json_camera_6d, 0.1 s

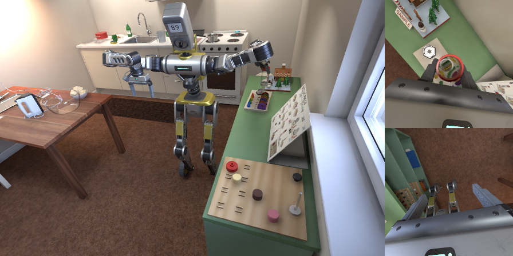R -283 -194 1206, 10 80 59, -94 -12 32, 110. L 507 -396 1445, 52 58 62, 34 53 -78, 51. Base. Camera 831, -10 -80 -59
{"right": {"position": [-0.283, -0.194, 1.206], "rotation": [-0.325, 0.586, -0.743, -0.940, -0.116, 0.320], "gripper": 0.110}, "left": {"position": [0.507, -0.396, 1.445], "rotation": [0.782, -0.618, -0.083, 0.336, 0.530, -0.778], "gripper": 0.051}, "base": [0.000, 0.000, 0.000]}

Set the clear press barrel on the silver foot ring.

{"right": {"position": [-0.283, -0.194, 1.206], "rotation": [-0.325, 0.585, -0.743, -0.940, -0.116, 0.319], "gripper": 0.110}, "left": {"position": [0.513, -0.410, 1.494], "rotation": [0.720, -0.694, 0.018, 0.479, 0.478, -0.736], "gripper": 0.041}, "base": [0.000, 0.000, 0.000]}
